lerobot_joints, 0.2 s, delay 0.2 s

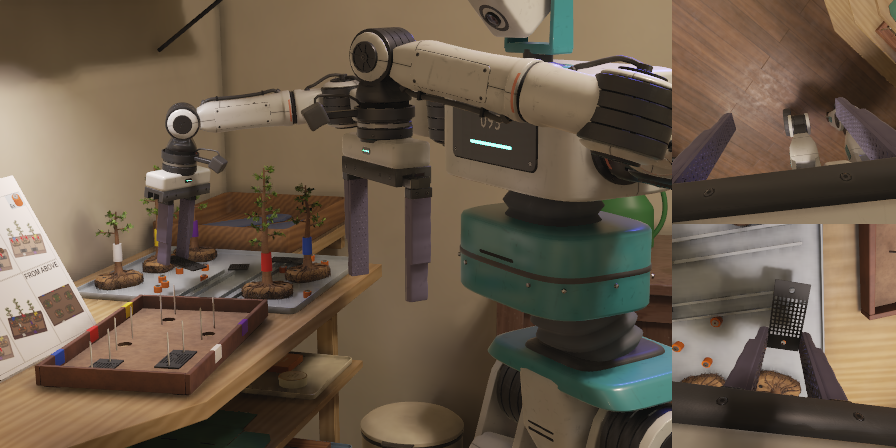R joints 85 86 -90 66 87 -78 -138, 386 -701 80, 8 -11 -99, 88 47 2, 40. L joints 106 42 -87 109 -74 99 -111, 408 166 231, 0 0 -100, 0 -100 0, 128. Torso joints 362. Base. Camera 1029 1283 559, -44 -88 -20, -89 45 -2
{"right_j1.pos": 84.7, "right_j2.pos": 86.0, "right_j3.pos": -90.2, "right_j4.pos": 65.9, "right_j5.pos": 87.3, "right_j6.pos": -78.1, "right_j7.pos": -137.8, "right_grip.pos": 31, "left_j1.pos": 106.1, "left_j2.pos": 42.0, "left_j3.pos": -86.5, "left_j4.pos": 109.3, "left_j5.pos": -73.9, "left_j6.pos": 99.3, "left_j7.pos": -111.0, "left_grip.pos": 100, "t1.pos": 362.4, "forward.pos": 0.0, "left.pos": 0.0, "turn_left.pos": 0.0}

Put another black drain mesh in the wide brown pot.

{"right_j1.pos": 85.9, "right_j2.pos": 73.1, "right_j3.pos": -88.0, "right_j4.pos": 56.1, "right_j5.pos": 84.8, "right_j6.pos": -84.1, "right_j7.pos": -118.8, "right_grip.pos": 27, "left_j1.pos": 106.2, "left_j2.pos": 42.1, "left_j3.pos": -86.5, "left_j4.pos": 109.3, "left_j5.pos": -73.8, "left_j6.pos": 99.3, "left_j7.pos": -111.0, "left_grip.pos": 100, "t1.pos": 362.4, "forward.pos": -0.2, "left.pos": 0.1, "turn_left.pos": 0.0}
